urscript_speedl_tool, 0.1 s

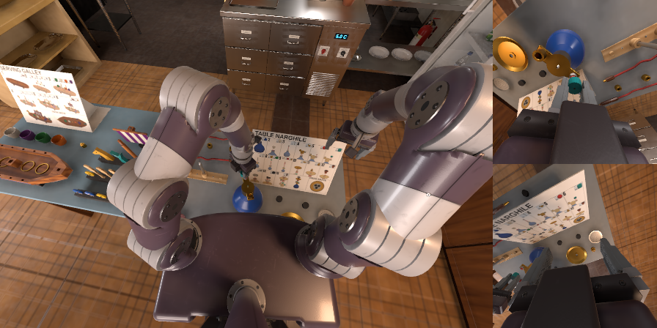R 334 535 358, 5 99 13, 92 0 -40, 94. L -13 679 343, 1 100 0, -66 0 75, 26. Base. Camera 933, 0 87 49, 100 0 0

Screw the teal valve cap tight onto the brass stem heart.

speedl(in_tool([0.005, 0.000, 0.003, 0.00, 0.00, 0.00]), a=5) # right
rq_move(0) # right
speedl(in_tool([-0.026, -0.015, 0.081, 0.00, 0.00, 0.00]), a=5) # left
rq_move(255) # left
set_base([0.000, 0.000, 0.00])
